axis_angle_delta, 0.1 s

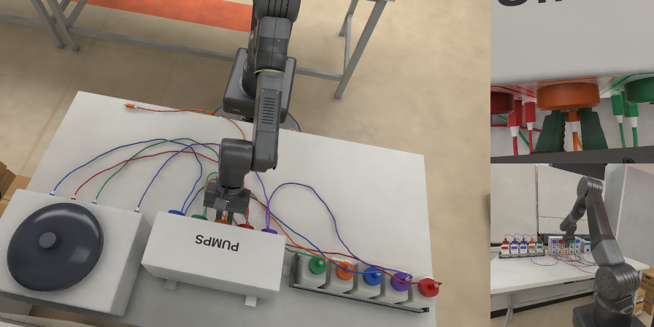R 704 0 93, 49 0 -87, 1 -100 1, 14. Base. Camera 968 61 972, -46 -4 -89, -20 98 6

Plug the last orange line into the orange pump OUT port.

position: 0.0 0.0 0.0; rotation: -0.02 -1.00 0.00 0.4; gripper: 2.9
base: 0.0 0.0 0.0
